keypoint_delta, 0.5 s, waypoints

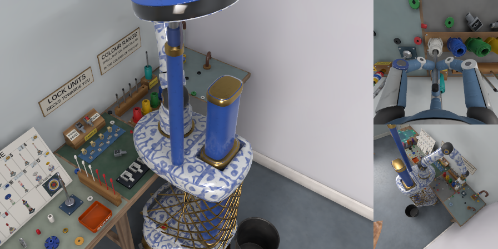R -94 1226 1579, 0 100 0, -91 0 -42, 4, tips 0 -10 132, 8 5 132, -9 5 132. Base. Camera 1376, 0 72 69, 100 0 0

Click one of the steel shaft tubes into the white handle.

R500512499495500498504500502t500515488i481490483m519488482 B500500500
